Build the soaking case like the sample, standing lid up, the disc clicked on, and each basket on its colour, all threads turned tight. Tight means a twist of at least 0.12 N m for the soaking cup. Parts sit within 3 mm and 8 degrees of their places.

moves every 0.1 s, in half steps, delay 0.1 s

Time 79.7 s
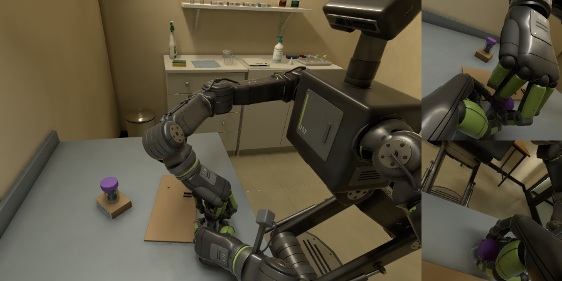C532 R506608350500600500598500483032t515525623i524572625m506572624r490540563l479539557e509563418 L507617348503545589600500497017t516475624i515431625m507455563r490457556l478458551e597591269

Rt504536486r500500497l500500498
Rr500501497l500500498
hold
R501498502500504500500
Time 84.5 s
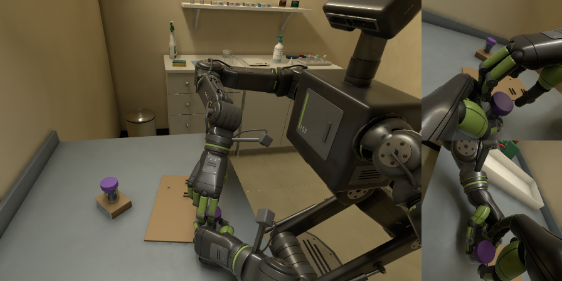C532 R507607350499600501469500405051t515514624i523580625m506580626r490540566l478539559e502557448 L507617349502545589600500497017t515475624i515432625m507455563r490457556l478458551e597590269

R501500502499420498500
R501498502500416500500e501530468
R501498502500410500500
R503498501502404499500
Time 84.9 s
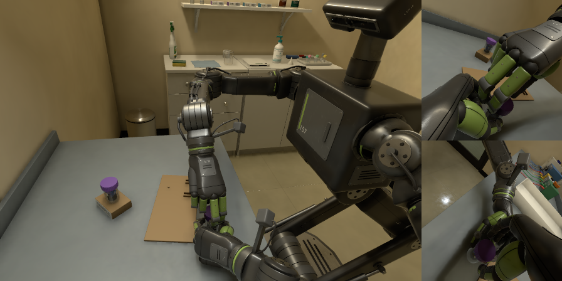C532 R506607350500600500534500406051t515514624i523580625m506580626r490540566l479539559e502564446 L507617349502545589600500497017t515475624i515432625m507455563r490457556l478458551e597591269

R503498501502398499500e517506403
R503498501501398497500e524472400
R501498504502408499500
R499496504500432500500
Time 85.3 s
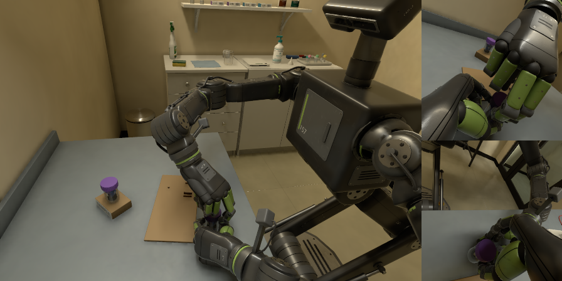C532 R506607350501600499588499453051t515514624i523580625m506580626r490540566l479539559e506564428 L507617349503545589600500497017t515476624i515432625m507455563r490457556l478458551e597591269

R501496502500466500500
R501498502501490502500
hold
hold
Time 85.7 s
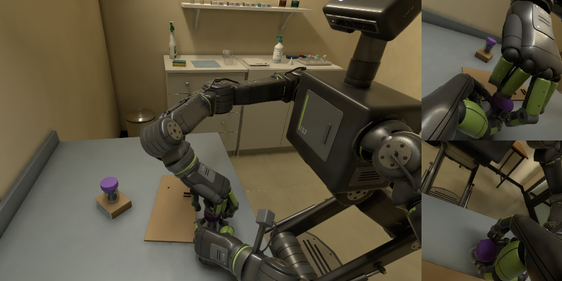C532 R506606350501600499598499483051t515514624i523580625m506580626r490540566l479539559e509563418 L507617348503545589600500497017t515476624i515432625m507455563r490457556l478458551e597591269

R503506503501500502500t500503500i500499500m500498500
R505510502503500503500t500511499i500495500m500495499r500500498l500500499
R505508502t500510500i500489500m501489500r500501500l500499500
Rt500511500i500488500m501488500r500500501
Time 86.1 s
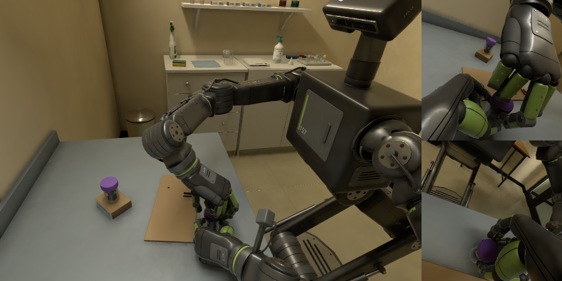C532 R506608350500600500599500483045t515518624i523578626m506577625r490540566l479539559e509563418 L507617348503545589600500497017t515476624i515432625m507455563r490457556l478458551e597591269

R501500504t501508499i500497499m500497499r500501500
Rt502524493i499493497m499493496r500500497l500501498
Rt504537485i498486495m499486493l501500497
Rt504535486i498484496m499484494r500500497l501501497
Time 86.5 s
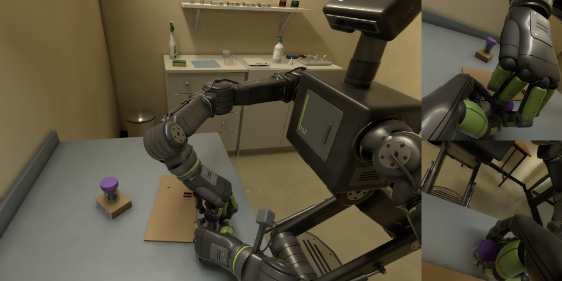C532 R507608350499600501599501483035t515523624i524572625m506573625r490541565l479539559e509564418 L507617348503545589600500497017t515476624i515432625m507455563r490457556l478458551e597591269

R503498501t504536486i498480495m500480493r500500497l501501498
R503498501t504534486r500500497l500500498
Rm500480493r500500497l500500498 Lt500477493
Rt504536485r500500497l500500498
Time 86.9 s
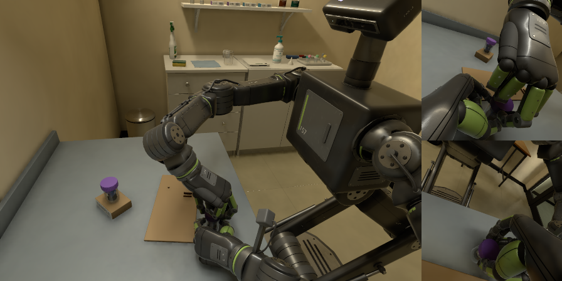C532 R507609350500600501599501483031t515525624i524571625m506572624r490541561l479540555e509564418 L507617348503545589600500497017t515476624i515432625m507455563r490457556l478458551e597591269

hold
Rr500501498l500501498
R501498502498504501500e497492503
R501498502498526501500
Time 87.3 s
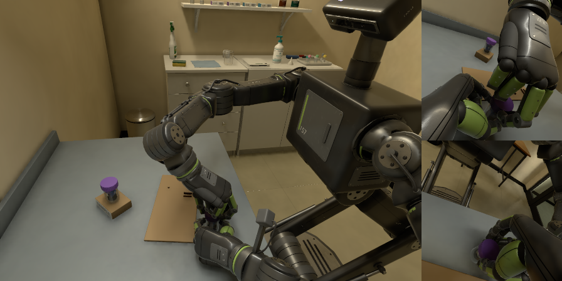C532 R507609350500600501598500483031t515525624i524571625m506572624r490541558l479540552e509564418 L507617348503545589600500497017t515476624i515432625m507455563r490457556l478458551e597591269

R501500502499554503500r499501498l500501499
R499500504499580503500
R499500503499596503500e473488599
R501500502497602503500
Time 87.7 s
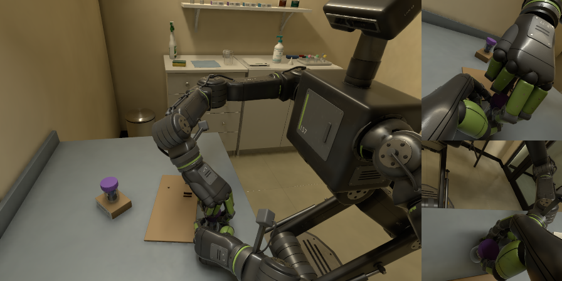C532 R507609350499600501586501449031t515525624i524571625m506572624r490542556l478542551e505564429 L507617348503545589600500497017t514476624i515432625m507455563r490457556l478458551e597591269

R501498502497600503500e490454580
R500498500496590501500e499436556
R498498501496578501500
R499498503499572503500e512420511
